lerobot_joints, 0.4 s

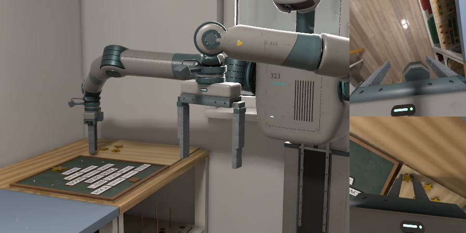R joints 103 57 109 70 -108 -65 -67, 141 -900 32, 0 0 -100, -81 -58 0, 35. L joints 103 18 -90 70 100 -98 53, 709 91 272, 0 0 -100, 0 -100 0, 128. Torso joints 673. Camera 1659 752 572, -77 -61 -18, -62 78 0
{"right_j1.pos": 103.4, "right_j2.pos": 57.4, "right_j3.pos": 108.6, "right_j4.pos": 69.5, "right_j5.pos": -108.2, "right_j6.pos": -65.2, "right_j7.pos": -67.3, "right_grip.pos": 28, "left_j1.pos": 102.7, "left_j2.pos": 17.8, "left_j3.pos": -89.5, "left_j4.pos": 69.7, "left_j5.pos": 99.9, "left_j6.pos": -98.1, "left_j7.pos": 52.7, "left_grip.pos": 100, "t1.pos": 672.5}

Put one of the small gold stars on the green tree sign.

{"right_j1.pos": 104.2, "right_j2.pos": 47.7, "right_j3.pos": 108.5, "right_j4.pos": 73.8, "right_j5.pos": -108.3, "right_j6.pos": -65.5, "right_j7.pos": -61.2, "right_grip.pos": 25, "left_j1.pos": 102.6, "left_j2.pos": 17.8, "left_j3.pos": -89.5, "left_j4.pos": 69.6, "left_j5.pos": 99.8, "left_j6.pos": -98.1, "left_j7.pos": 52.6, "left_grip.pos": 100, "t1.pos": 672.7}
